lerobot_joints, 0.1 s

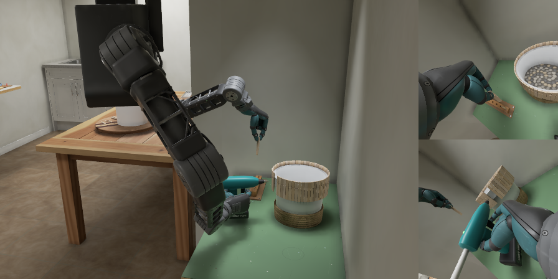R joints 35 31 -110 82 -100 -49 -123, 349 34 126, 4 100 -7, 100 -4 -5, 34, tips 14 16 124, 14 84 125, 6 45 62, -10 43 56. L joints 7 23 -29 123 -8 -97 59, 464 191 268, 1 -2 -100, -88 -48 0, 0, tips 15 -39 124, 16 -54 125, 7 -45 63, -10 -43 56. Torso joints 665. Camera 137 -1215 735, 9 95 -31, 99 -10 -2
{"right_j1.pos": 34.7, "right_j2.pos": 31.2, "right_j3.pos": -109.8, "right_j4.pos": 81.7, "right_j5.pos": -99.8, "right_j6.pos": -48.5, "right_j7.pos": -122.7, "right_grip.pos": 35, "right_thumb_x.pos": 13.8, "right_thumb_y.pos": 15.5, "right_thumb_z.pos": 124.4, "right_index_x.pos": 14.1, "right_index_y.pos": 84.3, "right_index_z.pos": 125.5, "right_middle_x.pos": 6.3, "right_middle_y.pos": 44.7, "right_middle_z.pos": 62.5, "right_ring_x.pos": -10.0, "right_ring_y.pos": 42.7, "right_ring_z.pos": 55.6, "left_j1.pos": 6.7, "left_j2.pos": 22.6, "left_j3.pos": -28.7, "left_j4.pos": 122.7, "left_j5.pos": -8.2, "left_j6.pos": -97.4, "left_j7.pos": 58.9, "left_grip.pos": 0, "left_thumb_x.pos": 15.0, "left_thumb_y.pos": -38.7, "left_thumb_z.pos": 123.6, "left_index_x.pos": 16.3, "left_index_y.pos": -54.4, "left_index_z.pos": 124.9, "left_middle_x.pos": 6.8, "left_middle_y.pos": -44.9, "left_middle_z.pos": 62.9, "left_ring_x.pos": -10.0, "left_ring_y.pos": -42.5, "left_ring_z.pos": 56.2, "t1.pos": 664.9}

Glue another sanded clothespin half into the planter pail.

{"right_j1.pos": 34.8, "right_j2.pos": 31.3, "right_j3.pos": -109.8, "right_j4.pos": 81.9, "right_j5.pos": -99.8, "right_j6.pos": -48.5, "right_j7.pos": -122.7, "right_grip.pos": 19, "right_thumb_x.pos": 17.4, "right_thumb_y.pos": 26.2, "right_thumb_z.pos": 123.3, "right_index_x.pos": 16.1, "right_index_y.pos": 72.9, "right_index_z.pos": 124.4, "right_middle_x.pos": 6.3, "right_middle_y.pos": 44.7, "right_middle_z.pos": 62.4, "right_ring_x.pos": -10.5, "right_ring_y.pos": 43.4, "right_ring_z.pos": 56.0, "left_j1.pos": 10.5, "left_j2.pos": 16.5, "left_j3.pos": -32.9, "left_j4.pos": 119.3, "left_j5.pos": -14.3, "left_j6.pos": -102.8, "left_j7.pos": 62.4, "left_grip.pos": 0, "left_thumb_x.pos": 16.2, "left_thumb_y.pos": -50.1, "left_thumb_z.pos": 119.4, "left_index_x.pos": 18.5, "left_index_y.pos": -42.8, "left_index_z.pos": 120.5, "left_middle_x.pos": 6.8, "left_middle_y.pos": -44.4, "left_middle_z.pos": 63.0, "left_ring_x.pos": -9.9, "left_ring_y.pos": -42.1, "left_ring_z.pos": 56.4, "t1.pos": 665.1}
